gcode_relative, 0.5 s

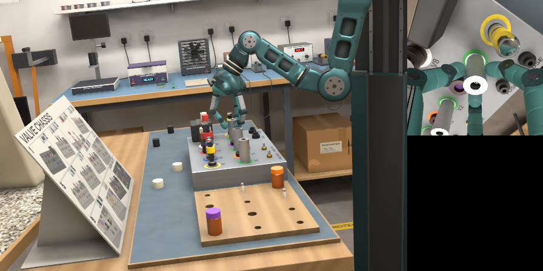R 289 -302 109, 0 0 -100, -77 64 0, 30, tips 0 -23 152, 20 12 152, -20 12 151. Base. Camera 1274 640 452, -65 -71 -26, -71 69 -10

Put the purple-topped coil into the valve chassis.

G91 G1 X0.3 Y-0.1 Z15.4 A0.0 B0.0 C0.0 S37.7
M100 (thumb) 0.0 -4.0 1.1
M100 (index) 2.5 1.2 1.1
M100 (middle) -2.9 1.7 1.1
